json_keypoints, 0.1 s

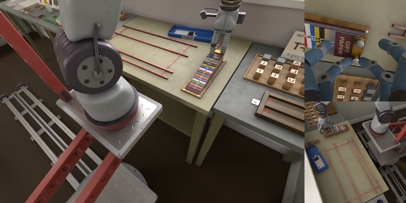R 744 -167 854, 1 -1 -100, 97 22 1, 82, tips 18 -49 147, 18 50 147, -18 13 144, -18 -14 145. Base. Camera 175 -313 1225, 43 44 -78, 60 -79 -11
{"arm": {"points": [743.1, -166.0, 973.8, 694.1, -178.2, 853.5, 794.0, -155.3, 854.2], "thumb": [18.2, -48.9, 146.6], "index": [18.4, 49.5, 146.7], "middle": [-18.4, 13.2, 144.4], "ring": [-18.4, -13.8, 145.3]}, "base": [0.0, 0.0, 0.000]}

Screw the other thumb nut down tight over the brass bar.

{"arm": {"points": [745.5, -165.8, 973.8, 695.0, -170.6, 853.5, 797.5, -162.7, 854.2], "thumb": [18.2, -49.6, 146.6], "index": [18.4, 49.7, 146.6], "middle": [-18.4, 6.1, 141.6], "ring": [-18.4, -6.5, 142.5]}, "base": [0.1, 0.3, 0.000]}
